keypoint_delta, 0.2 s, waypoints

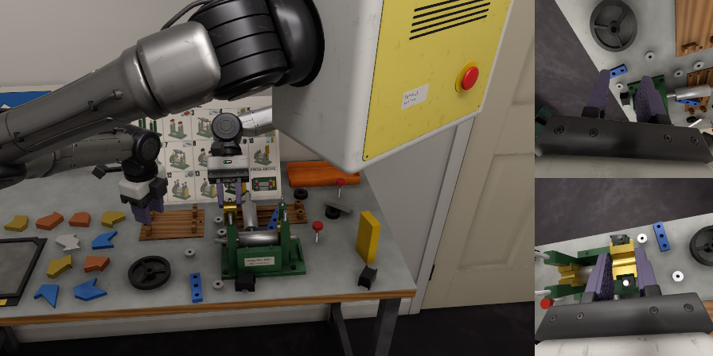R -91 649 835, 6 62 -78, -100 0 -7, 29. L -265 641 788, 0 100 0, 43 0 90, 35. Base. Camera 830, 0 57 82, 100 1 0

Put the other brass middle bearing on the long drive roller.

R500524500471501498528501502 L500500500 B500500500
